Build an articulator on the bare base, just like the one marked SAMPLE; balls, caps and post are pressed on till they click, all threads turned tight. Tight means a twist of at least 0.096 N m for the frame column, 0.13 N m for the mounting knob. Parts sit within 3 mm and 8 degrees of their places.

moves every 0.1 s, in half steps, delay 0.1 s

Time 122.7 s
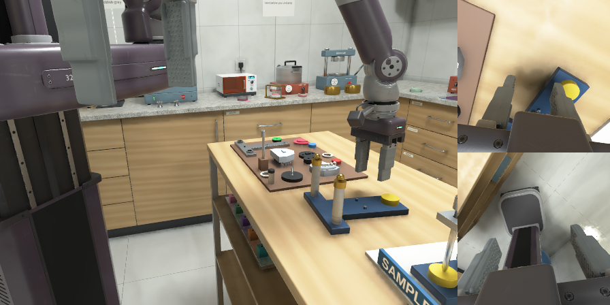C519 R482504317501600500455500410094e442391330 L575566410500600500537500407052e536450415

L479494554502536501500
L481492555502536501500
L481494555502536501504
L481496555500536500500
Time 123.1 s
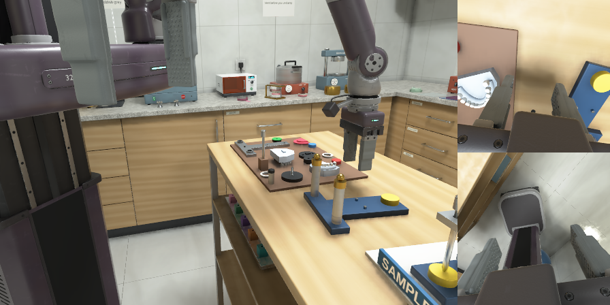C519 R482504317501600500455500410094e442391330 L571564422500600500510500400056e535447423

L481498553500536500500
L481496555502536501500
L480496552503536499505
L479498554503536499500
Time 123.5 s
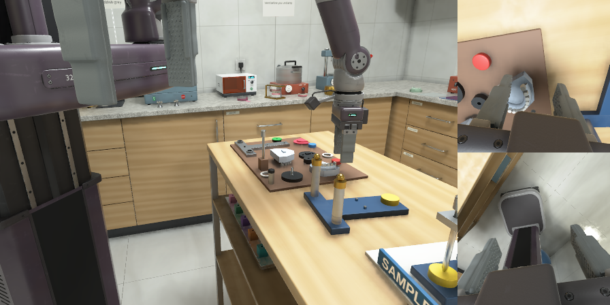C519 R482504317501600500455500410094e442391330 L567564434500600499482499402061e533445432

L481498555502536501500
L481498553502536501500
L481498553502536501504
L481498555500536500500
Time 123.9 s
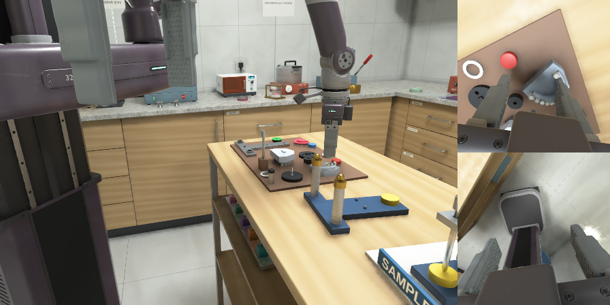C519 R482504317501600500455500410094e442391330 L564564446500600500455500411065e531445440

L481500555500536500500
L479502554503536499500
L480506552503534499504
L481512548502534501500
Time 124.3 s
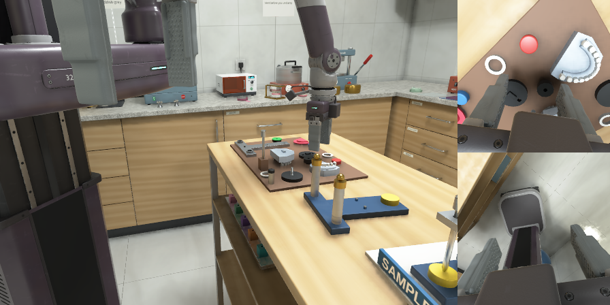C519 R482504317501600500455500410094e442391330 L560565457500600499435500424065e529445446

L482516547502532501500
L485516535500524500500
L490514524501516498500
L493508510
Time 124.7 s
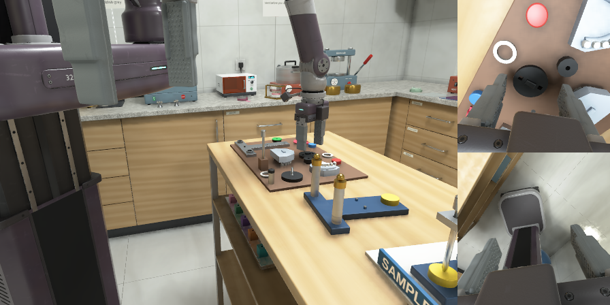C519 R482504317501600500455500410094e442391330 L557569467500600499419499442069e528450454

hold
hold
hold
hold
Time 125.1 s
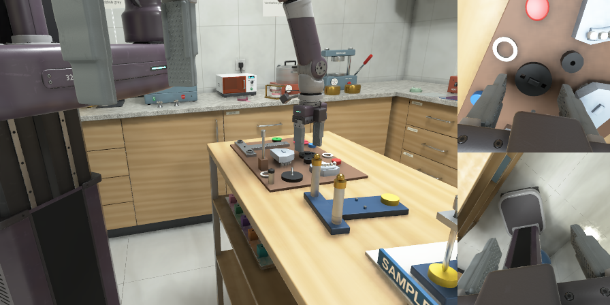C519 R482504317501600500455500410094e442391330 L557570468500600500418500443069e527450454

L498496499
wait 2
L496500498
L496512498
L496522500
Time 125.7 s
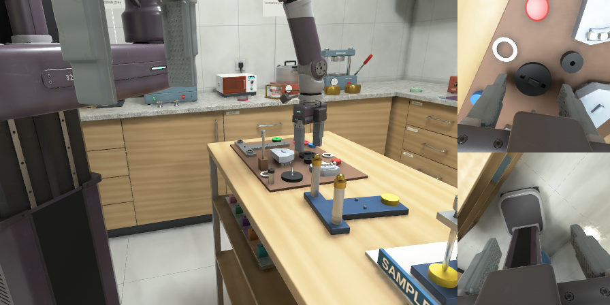C519 R482504317501600500455500410094e442391330 L557570468500600500418500443069e528450454

L497526501
L498522499
L496512498
hold
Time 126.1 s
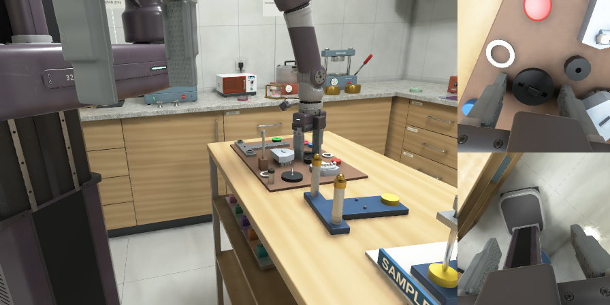C519 R482504317501600500455500410094e442391330 L556576468500600500418500443069e528456455

L496498498
L498498499500500500460
L498498499500500500460
L498498499500500500460
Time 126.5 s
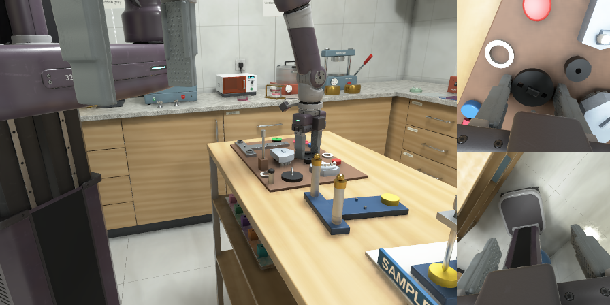C519 R482504317501600500455500410094e442391330 L556576468500600500418500443052e528456455

L498498499500500500490
L498498499500500500490
L496498498500500500490
hold
hold
L498498499
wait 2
L498478495500498500500
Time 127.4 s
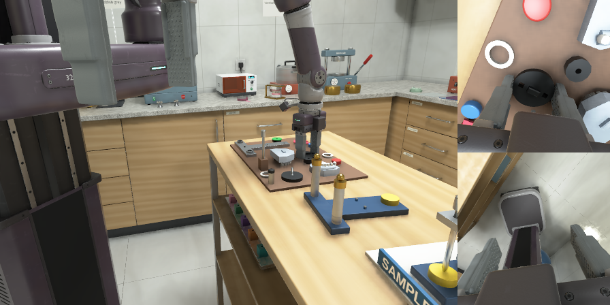C519 R482504317501600500455500410094e442391330 L556576468500600500418500443052e528456455

L498458488500494500500
L500448470500486500500
L503452449500474500500
L504464434500468500500
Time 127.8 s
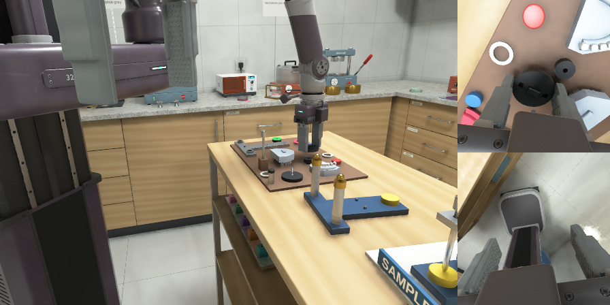C519 R482504317501600500455500410094e442391330 L557566462500600500425500434052e528446450

L506478431498466499500
L506488431498466499500
L504494430497466501500
L504498430497466501500
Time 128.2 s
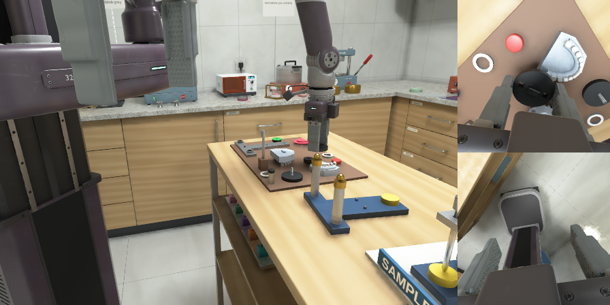C519 R482504317501600500455500410094e442391330 L559564447500600500444500417052e530443439

L504498430498466499500
L504498430498466499500
L504498430498466499500
L504500430500466500500
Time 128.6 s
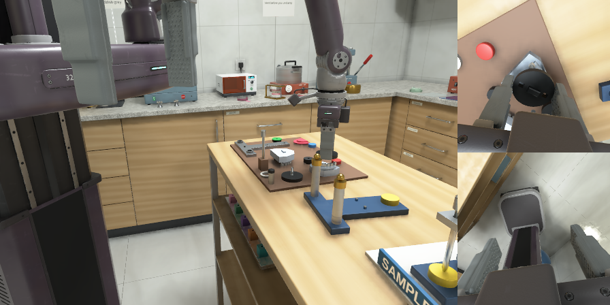C519 R482504317501600500455500410094e442391330 L560564432500600500468500405052e531442429

L504500430500466500500
L506502431498466499500
L506504431498466499500
L503504432498466499500
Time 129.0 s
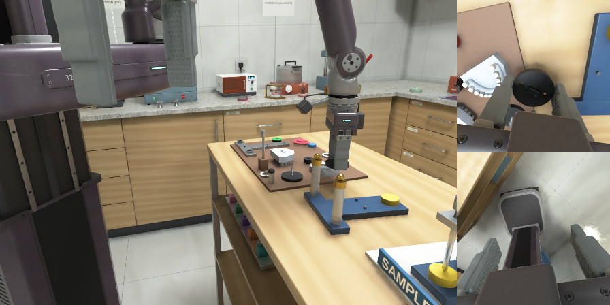C519 R482504317501600500455500410094e442391330 L561565417500600501493501400052e532444418

L503506432498466499500
L503508432498466499500
L503508432498466499500
L504508434498466499500
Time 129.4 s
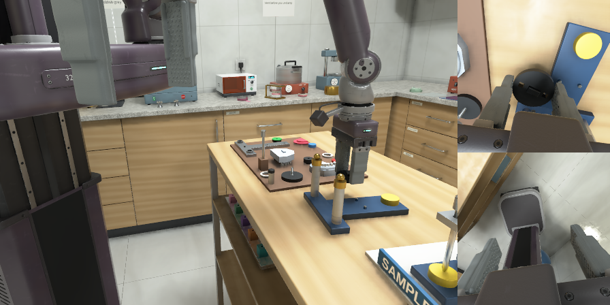C519 R482504317501600500455500410094e442391330 L562567402500600501520501402052e532446408

L505508439498470499500
L503508453498478499500
L502508470498484499500
L499506487
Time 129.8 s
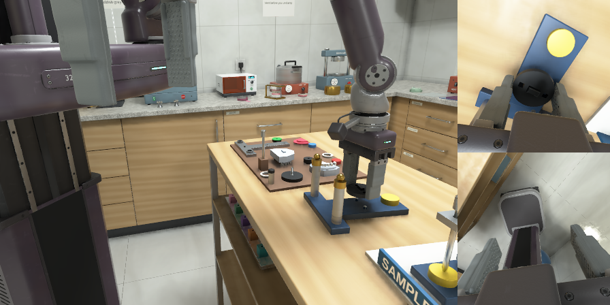C519 R482505317501600500455500410094e442391330 L563569391500600501537501407052e532450401

hold
hold
hold
hold
hold
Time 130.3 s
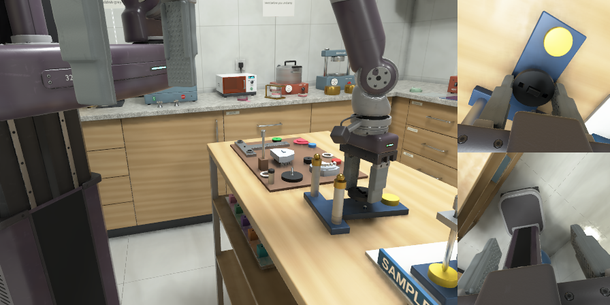C519 R482504317501600500455500410094e442391330 L564569391500600500538500407052e532450401

L498502499
L498508499
L498510499
L497510501
L499508502
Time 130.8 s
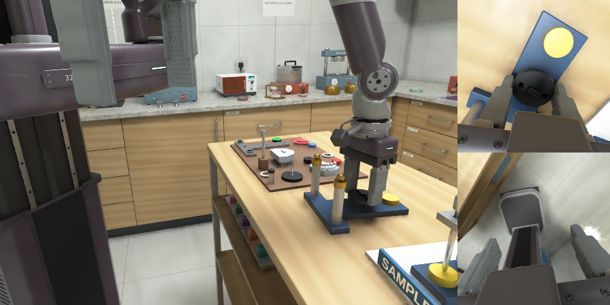C519 R482504317501600500455500410094e442391330 L564571391500600500538500407052e532452400

L499508502
L498508499
L498508499
L498508499
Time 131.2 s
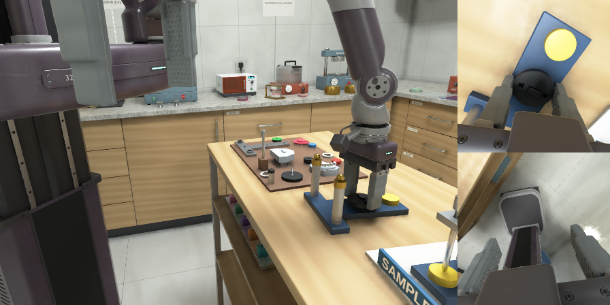C519 R482504317501600500455500410094e442391330 L564574391500600500538500407052e533454400

hold
L498500499
L498498499
hold
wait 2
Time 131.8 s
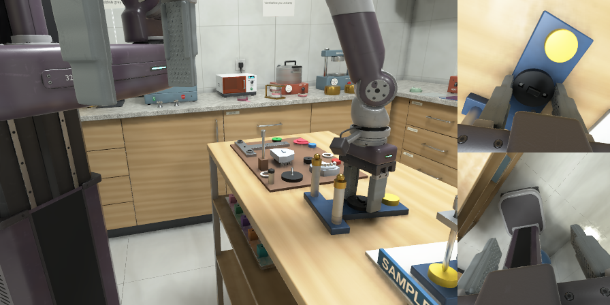C519 R482504317501600500455500410094e442391330 L564574391500600500538500407052e533455400

hold
hold
L498498499500500500512
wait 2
L497498501
L498488506498502499500
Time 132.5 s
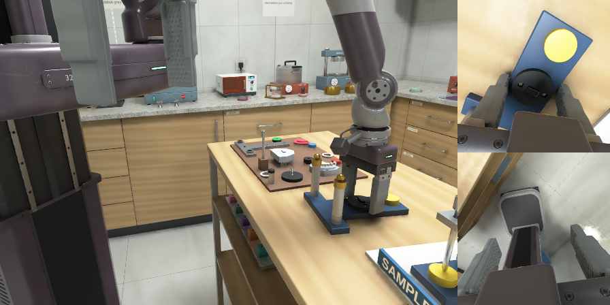C519 R482505317501600500455500410094e442391330 L564574391500600500538501407064e533455400

L496470509498508499500
L494462519500516500500
L493468532502526501500
L493480541502532501503
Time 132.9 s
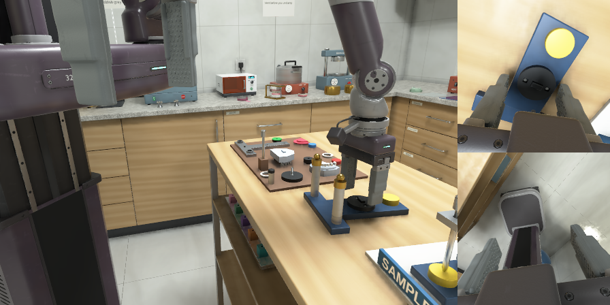C519 R482504317501600500455500410094e442391330 L563569393500600500532500405064e532450402

L493488545500536500500
L493492545500538500500
L492492544502536501500
L492492544502536501500
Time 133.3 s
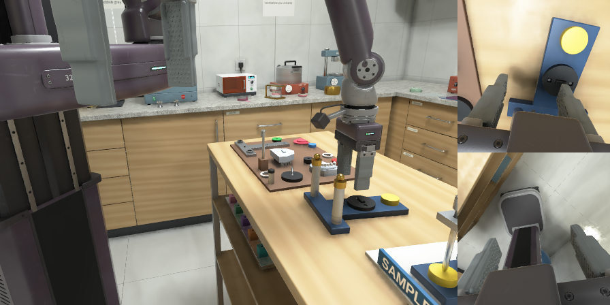C519 R482504317501600500455500410094e442391330 L562566403500600500502500400067e532445410

L492492544500536500500
L492492544500536500503
L492492544503536499500
L492494543503536499500
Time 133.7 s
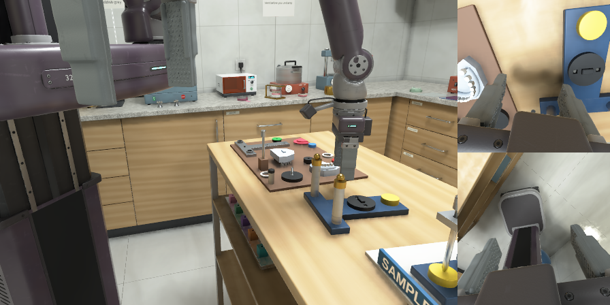C519 R482504317501600500455500410094e442391330 L561565413500600499474499403070e532443417

L492494543502536501500
L492496544502536501503
L492498544500536500500
L492498544500536500500
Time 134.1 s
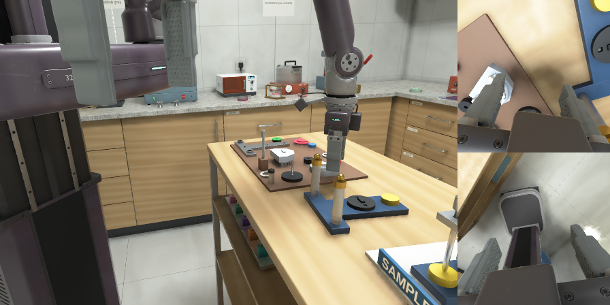C519 R482504317501600500455500410094e442391330 L559564423500600500448500414073e532443424

L492496544503536499500
L492498543503536499500
L493498541500534500500
L494500534500528500503
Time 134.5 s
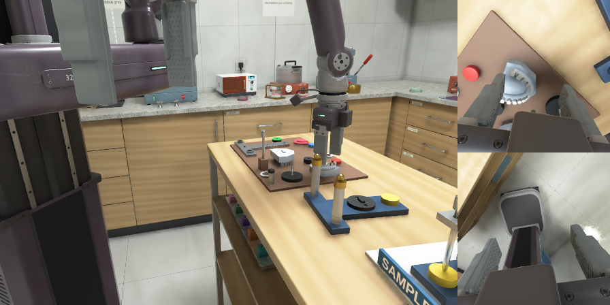C519 R482504317501600500455500410094e442391330 L558564432500600500427500432073e531442430

L493504525502522501500
L495504515502512501500
L498502506501504498500
hold
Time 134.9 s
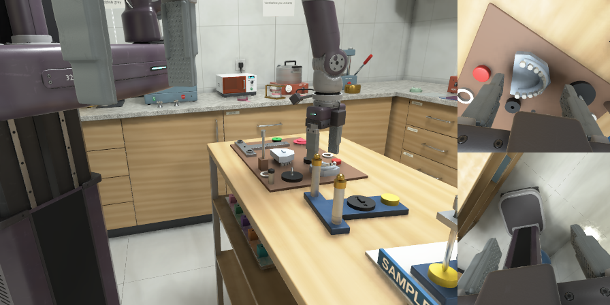C519 R482504317501600500455500410094e442391330 L558565437499600500418499442076e531443433

hold
hold
hold
hold
L497518501
